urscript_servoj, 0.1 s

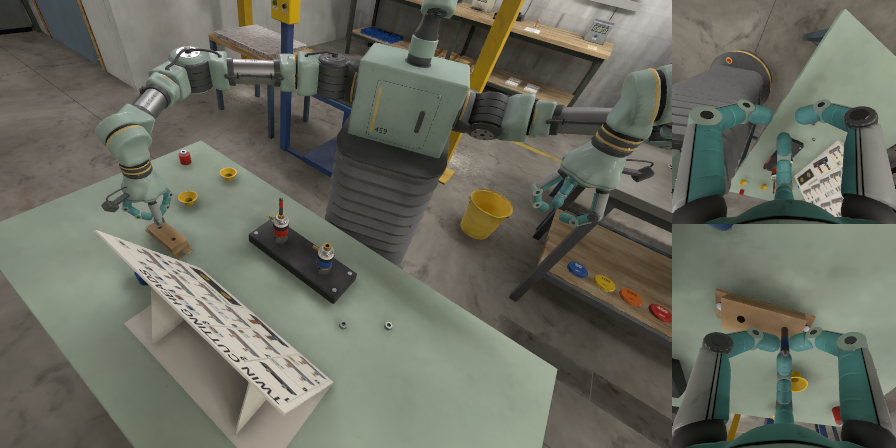R joints 89 67 -97 79 -119 98 -74, 488 -517 63, 0 0 -100, -56 -83 0, 13, tips 0 -13 133, 13 8 133, -13 8 132. L joints 141 67 -112 119 -107 130 45, 344 348 315, 0 -1 -100, 76 65 0, 29, tips 0 22 133, 19 -11 132, -20 -11 132. Torso joints 346. Base. Camera 924 16 685, -70 -11 -71, -29 95 13
servoj([1.5478, 1.1729, -1.6986, 1.3735, -2.0699, 1.7045, -1.2991]) # right
rq_move(232) # right
set_thumb([0.000, -0.013, 0.133]) # right
set_index([0.013, 0.008, 0.133]) # right
set_middle([-0.013, 0.008, 0.132]) # right
servoj([2.4682, 1.1725, -1.9543, 2.0759, -1.8736, 2.2631, 0.7894]) # left
rq_move(203) # left
set_thumb([0.000, 0.022, 0.133]) # left
set_index([0.019, -0.011, 0.132]) # left
set_middle([-0.020, -0.011, 0.132]) # left
set_torso([0.346])
set_base([0.000, 0.000, 0.0000])

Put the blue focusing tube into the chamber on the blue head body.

rq_move(246) # right
set_thumb([0.000, -0.009, 0.133]) # right
set_index([0.009, 0.005, 0.132]) # right
set_middle([-0.009, 0.005, 0.132]) # right
set_base([0.000, 0.000, 0.0003])
